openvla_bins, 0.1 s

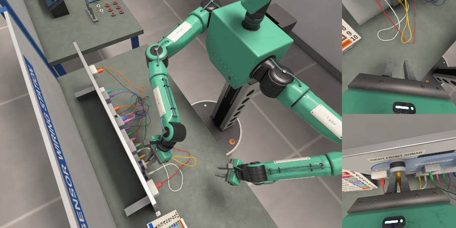R -97 206 908, -53 65 54, -52 -76 39, 12. L 236 281 1033, -57 19 80, 37 -81 46, 28. Base. Camera 1216, 3 -48 -88

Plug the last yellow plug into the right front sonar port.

127 128 128 128 128 128 55 128 128 128 128 128 128 64 128 128 128
